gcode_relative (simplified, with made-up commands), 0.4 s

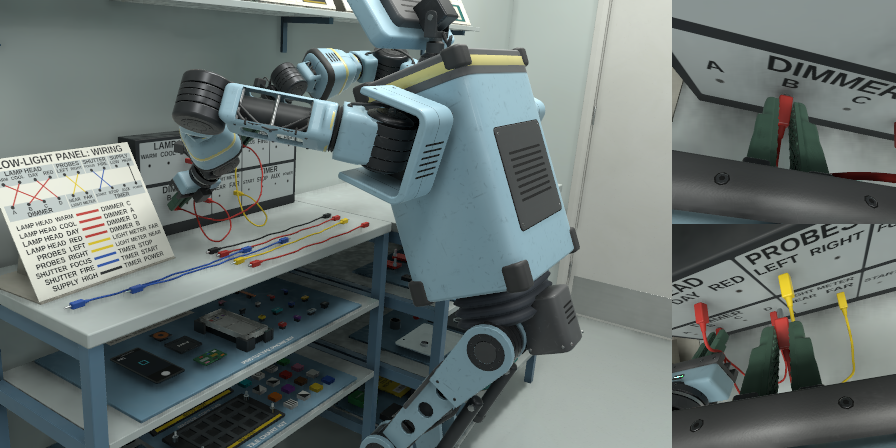R 602 46 1080, 63 14 -77, -1 -98 -18, 11. L 657 217 935, 73 0 -68, 0 -100 0, 11. Base. Camera -548 1256 1338, 55 -79 -27, -81 -58 5

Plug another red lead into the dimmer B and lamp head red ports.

T1 G91 G1 X0.0 Y0.0 Z0.0 A0.0 B0.0 C0.0 S0.0
T2 G91 G1 X-4.2 Y0.1 Z-1.1 A0.1 B0.2 C-0.1 S0.0
